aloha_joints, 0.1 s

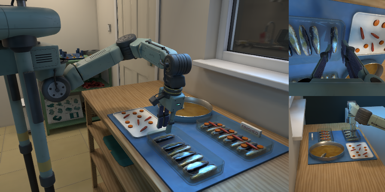R joints 10 114 91 99 -114 -97 -97, 472 -398 72, 4 19 -98, 19 96 20, 26. Torso joints 618. Base. Camera -75 -880 451, 63 70 -34, 74 -67 0
[0.178, 1.981, 1.590, 1.735, -1.995, -1.687, -1.692, 0.22, 0.618, 0.000, 0.000, 0.000]

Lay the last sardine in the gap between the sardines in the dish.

[0.066, 1.956, 1.539, 1.713, -1.983, -1.717, -1.730, 0.24, 0.617, 0.000, 0.000, 0.000]
